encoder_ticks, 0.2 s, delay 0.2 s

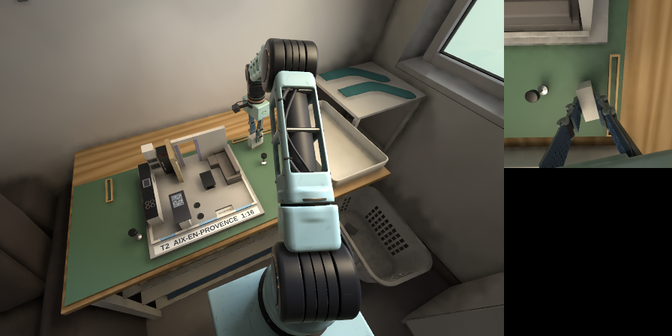R joints 18 59 7 66 -7 55 -118, 643 -160 75, 0 0 -100, 96 29 0, 27. Torso joints 379. Base. Camera -8 108 729, 58 -22 -78, -36 -93 0
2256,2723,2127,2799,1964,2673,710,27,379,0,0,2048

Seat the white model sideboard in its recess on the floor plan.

2225,2613,2083,2870,2015,2706,831,0,378,0,0,2048
